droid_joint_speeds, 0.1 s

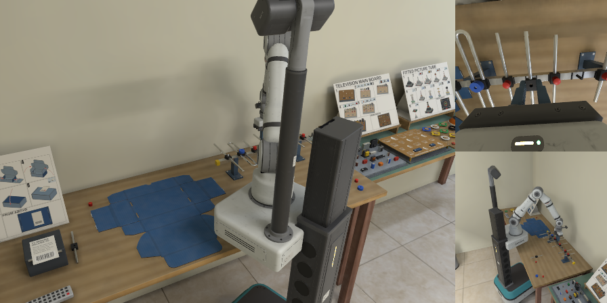R joints 50 32 116 0 32 -31, 362 -365 139, 0 0 -100, -33 -94 0, 21. Torso joints 548. Base. Camera -576 969 1003, 57 -65 -49, -74 -67 2

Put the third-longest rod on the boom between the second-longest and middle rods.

[0.00, 0.06, 0.00, 0.00, -0.06, 0.00, 0.91, 0.000, 0.000, 0.000, 0.00]
